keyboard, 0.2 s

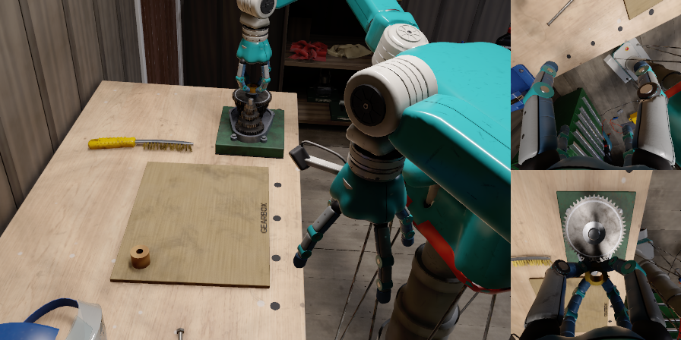R 21 585 1146, 0 100 0, 67 -1 -74, 24, tips 0 -18 122, 19 0 122, 0 20 122, -19 0 122. L 145 446 448, 0 100 0, -29 0 96, 126, tips 0 73 123, 73 0 123, 0 -73 123, -73 0 123. Camera 1628, 3 59 80, 100 -5 0

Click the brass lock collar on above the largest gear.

R> a1 f3 w33 x15
